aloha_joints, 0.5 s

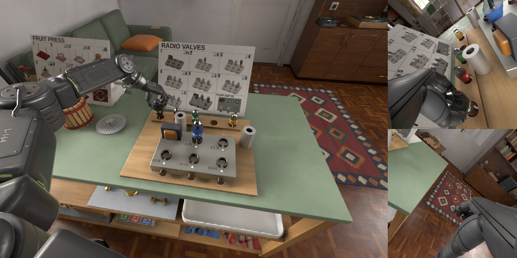R joints 16 142 -48 129 -38 11 159, 348 -448 184, 0 0 -100, 100 0 0, 81, tips 13 -10 103, 18 89 104, 3 90 105, -11 90 102, -24 88 86. L joints 87 53 -96 58 124 -60 -60, 616 353 91, 0 0 -100, -58 82 0, 36, tips 13 -14 104, 18 -63 105, 3 -63 105, -10 -56 102, -23 -59 92. Torso joints 664. Base. Head 19 46. Camera 129 26 535, 66 23 -72, 32 -95 0
[1.513, 0.923, -1.669, 1.018, 2.172, -1.045, -1.056, 0.45, 0.013, -0.014, 0.104, 0.018, -0.063, 0.105, 0.003, -0.063, 0.105, -0.010, -0.056, 0.102, -0.023, -0.059, 0.092, 0.273, 2.474, -0.842, 2.251, -0.659, 0.186, 2.776, 1.00, 0.013, -0.010, 0.103, 0.018, 0.089, 0.104, 0.003, 0.090, 0.105, -0.011, 0.090, 0.102, -0.024, 0.088, 0.086, 0.664, 0.000, 0.000, 0.000, 0.331, 0.802]

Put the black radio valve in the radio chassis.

[1.715, 0.968, -1.719, 1.309, 2.071, -1.052, -0.738, 0.27, 0.014, -0.034, 0.100, 0.017, -0.050, 0.103, 0.003, -0.056, 0.103, -0.010, -0.057, 0.102, -0.023, -0.059, 0.092, 0.270, 2.471, -0.844, 2.251, -0.660, 0.181, 2.775, 1.00, 0.013, -0.010, 0.103, 0.018, 0.089, 0.104, 0.003, 0.090, 0.105, -0.011, 0.090, 0.102, -0.024, 0.088, 0.086, 0.665, 0.000, 0.000, 0.000, 0.331, 0.802]
